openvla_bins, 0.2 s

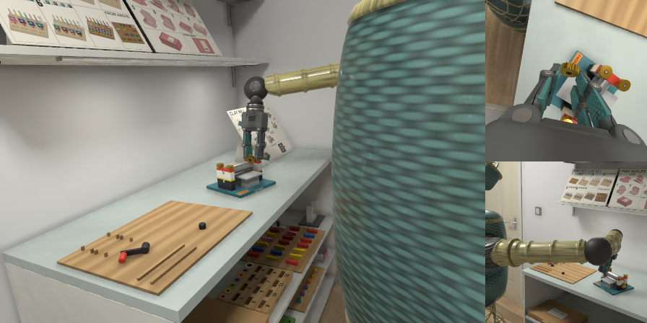R 38 -25 1146, -4 100 2, -88 -4 47, 30. Base. Camera 395, -7 -97 -24

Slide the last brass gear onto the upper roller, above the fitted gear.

141 116 161 108 140 144 46 128 128 128
